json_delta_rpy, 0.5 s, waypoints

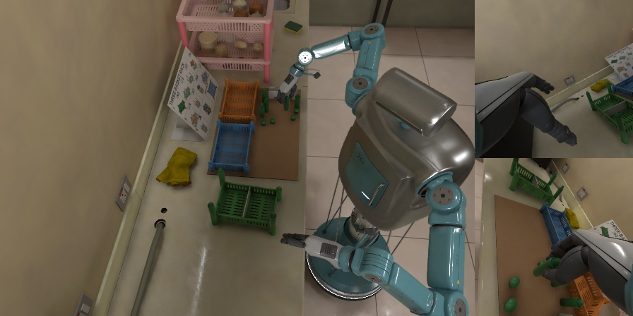R 177 -544 145, 0 -1 -100, 97 25 0, 17, tips 15 29 124, 21 62 125, 4 60 125. L 483 201 395, 18 -50 -84, -79 44 -43, 96, tips 16 13 123, 21 -104 125, 4 -107 125. Base. Camera 749 546 1418, -16 -56 -81, -93 35 -6

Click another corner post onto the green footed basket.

{"right": {"position": {"x": 69.1, "y": 105.4, "z": 17.2}, "rotation": {"roll": 0.3, "pitch": -0.2, "yaw": 18.7}, "grip": 0.03, "thumb": {"thumb_x": 2.7, "thumb_y": 18.7, "thumb_z": -5.8}, "index": {"index_x": -0.9, "index_y": -12.0, "index_z": -4.0}, "middle": {"middle_x": 0.3, "middle_y": -6.9, "middle_z": -2.9}}, "left": {"position": {"x": 0.0, "y": 0.1, "z": 0.1}, "thumb": {"thumb_x": 0.1, "thumb_y": -0.3, "thumb_z": -0.3}, "index": {"index_x": 0.5, "index_y": -1.2, "index_z": -0.5}, "middle": {"middle_x": 0.1, "middle_y": 0.1, "middle_z": -0.3}}, "base": {"forward": -0.1, "left": 0.0, "turn_left": 0.0}}
